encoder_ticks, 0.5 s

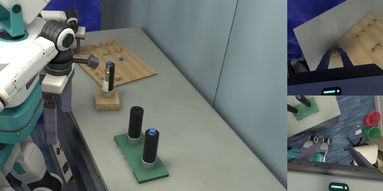R joints 141 63 -97 116 -50 113 -120, 300 -279 1152, 0 0 -100, 0 -100 0, 128. L joints 111 136 -116 95 -132 69 69, 65 775 789, -7 45 -89, 99 15 0, 41. Torso joints 332. Base. Camera 557 -1138 1864, -4 83 -56, 99 12 10
3658,2759,942,3365,1479,3335,685,128,3307,3596,730,3131,551,2836,2835,41,332,0,0,2048

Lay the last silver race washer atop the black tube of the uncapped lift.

3658,2758,943,3363,1480,3336,685,128,3300,3594,733,3133,556,2835,2837,19,331,0,0,2048
